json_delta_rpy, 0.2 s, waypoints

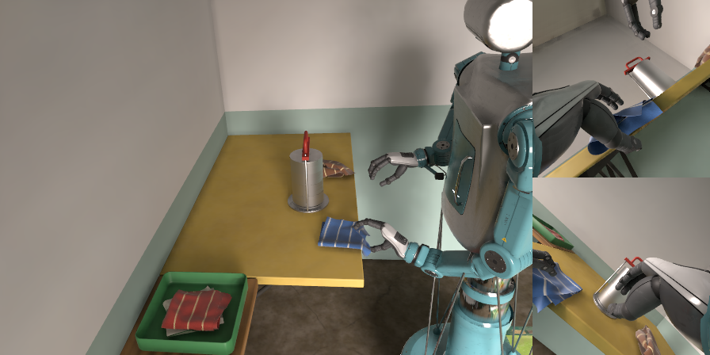R 312 -229 120, 66 8 -75, 74 10 66, 30, tips 15 25 124, 21 69 125, 4 70 125. L 361 -71 -1, 86 -33 -40, -37 14 -92, 74, tips 15 -2 125, 21 -91 126, 4 -92 125. Base. Camera 438 1082 865, 16 -86 -48, -99 -14 -8

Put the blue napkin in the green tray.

{"right": {"position": {"x": 0.0, "y": -0.1, "z": -0.3}, "thumb": {"thumb_x": 0.3, "thumb_y": 0.4, "thumb_z": 0.0}, "index": {"index_x": -0.1, "index_y": -0.7, "index_z": 0.0}, "middle": {"middle_x": 0.0, "middle_y": -0.4, "middle_z": 0.0}}, "left": {"position": {"x": 11.6, "y": 1.0, "z": -1.6}, "rotation": {"roll": 0.2, "pitch": 0.3, "yaw": -0.1}, "grip": 0.70, "thumb": {"thumb_x": -0.1, "thumb_y": -4.7, "thumb_z": 0.0}, "index": {"index_x": 0.0, "index_y": 5.4, "index_z": 0.0}, "middle": {"middle_x": 0.0, "middle_y": 6.4, "middle_z": 0.0}}}
